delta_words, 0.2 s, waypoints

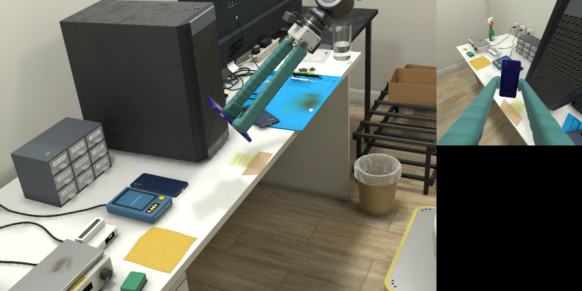R -27 739 1493, -70 68 -20, -26 0 96, 72. Camera 922, -5 48 87, 99 11 0

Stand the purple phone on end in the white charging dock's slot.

R left 100 down 10 near 80 tipnear 1 cw 1 tipleft 3 close 9
